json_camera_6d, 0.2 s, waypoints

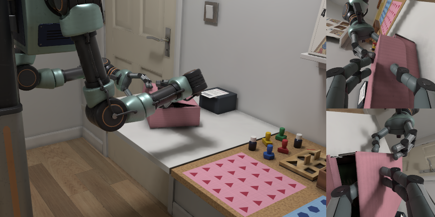R -6 -51 1413, -46 15 88, 11 -97 22, 7, tips 0 -17 146, 12 6 144, -12 9 145. L -70 -65 1448, 79 43 -43, -40 90 18, 35, tips 0 27 146, 12 -25 146, -12 -25 147. Base. Camera 561, 3 -94 -35
{"right": {"position": [-0.006, -0.051, 1.413], "rotation": [-0.883, -0.194, -0.427, 0.105, -0.969, 0.222], "gripper": 0.007, "thumb": [0.000, -0.017, 0.146], "index": [0.012, 0.006, 0.144], "middle": [-0.012, 0.009, 0.145]}, "left": {"position": [-0.070, -0.065, 1.448], "rotation": [-0.467, -0.025, -0.884, -0.395, 0.900, 0.183], "gripper": 0.035, "thumb": [0.000, 0.027, 0.146], "index": [0.012, -0.025, 0.146], "middle": [-0.012, -0.025, 0.147]}, "base": [0.000, 0.000, 0.000]}

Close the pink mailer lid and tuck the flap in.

{"right": {"position": [-0.009, -0.049, 1.412], "rotation": [-0.878, -0.202, -0.434, 0.103, -0.965, 0.241], "gripper": 0.000, "thumb": [0.000, 0.003, 0.136], "index": [0.012, 0.002, 0.142], "middle": [-0.012, -0.006, 0.139]}, "left": {"position": [-0.066, -0.065, 1.449], "rotation": [-0.469, -0.012, -0.883, -0.385, 0.903, 0.192], "gripper": 0.038, "thumb": [0.000, 0.029, 0.146], "index": [0.012, -0.025, 0.146], "middle": [-0.012, -0.025, 0.147]}, "base": [0.000, 0.000, 0.000]}
